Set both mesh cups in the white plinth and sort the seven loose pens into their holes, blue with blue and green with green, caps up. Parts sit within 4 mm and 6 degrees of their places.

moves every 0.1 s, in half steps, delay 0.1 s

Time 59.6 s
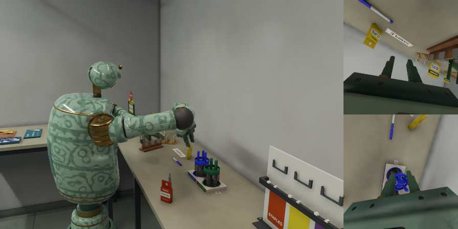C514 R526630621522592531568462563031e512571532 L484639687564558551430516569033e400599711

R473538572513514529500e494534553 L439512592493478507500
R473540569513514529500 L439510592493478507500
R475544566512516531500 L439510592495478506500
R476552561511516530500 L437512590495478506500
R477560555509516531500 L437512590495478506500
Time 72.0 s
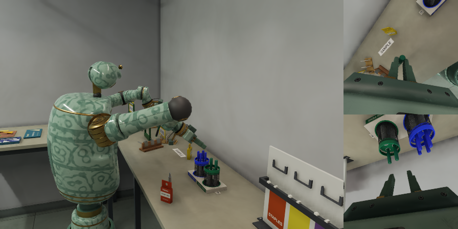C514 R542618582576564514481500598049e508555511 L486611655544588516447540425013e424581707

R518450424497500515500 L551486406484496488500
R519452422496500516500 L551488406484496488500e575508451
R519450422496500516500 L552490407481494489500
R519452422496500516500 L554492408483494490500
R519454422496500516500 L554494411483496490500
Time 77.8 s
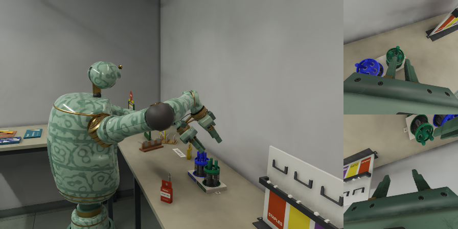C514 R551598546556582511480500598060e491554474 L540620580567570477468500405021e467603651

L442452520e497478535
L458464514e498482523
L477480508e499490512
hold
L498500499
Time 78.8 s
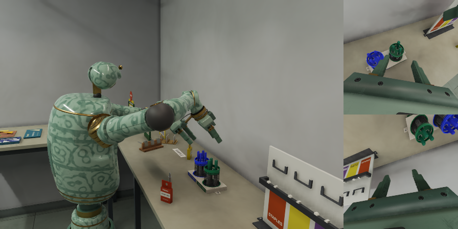C514 R551598547556582511480500598060e491554474 L529611584567570477468500405060e466598659

hold
hold
hold
hold
hold
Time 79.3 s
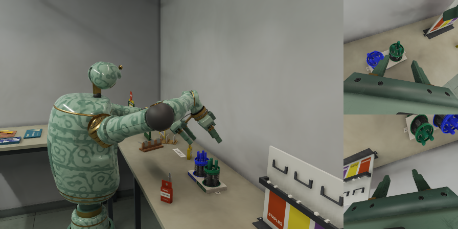C514 R551598547556582511480500598060e491554474 L529611584567570477468500405060e466598659

done
